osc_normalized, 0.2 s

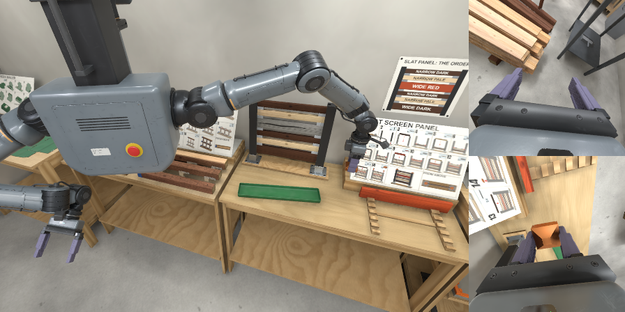R 113 -838 199, 0 1 -100, -92 38 0, 46. L -190 273 131, -78 22 -59, 11 97 22, 94. Base. Camera -662 -333 840, 81 -1 -58, -4 -100 -4

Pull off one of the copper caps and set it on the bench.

[-0.144, -0.030, -0.267, 0.000, 0.000, 0.000, 0.19, 0.000, 0.000, 0.000, 0.000, 0.000, 0.000, -1.00, 0.000, 0.000, 0.000]
